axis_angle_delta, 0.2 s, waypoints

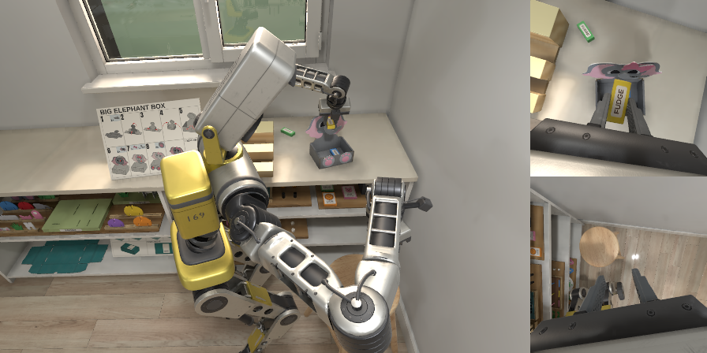R 372 -290 216, 21 0 -98, 0 -100 0, 46. L 529 308 192, 11 39 -92, 95 -30 -1, 29. Base. Camera -55 -677 923, 21 71 -67, 94 -33 -5

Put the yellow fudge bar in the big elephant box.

right position: 0.0 0.1 0.0
left position: -0.9 -0.3 -9.2; rotation: 0.16 -0.10 0.98 12.5; gripper: 2.7
base: 0.0 0.0 0.0
